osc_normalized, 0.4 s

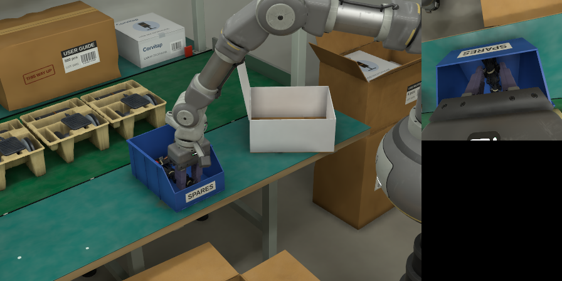R 620 -48 38, 10 -10 -99, 70 71 0, 36. Camera 325 1181 916, 16 -84 -52, -99 -16 -5

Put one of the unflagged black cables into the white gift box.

[-0.032, -0.068, 0.556, 0.001, -0.002, -0.027, 0.45]
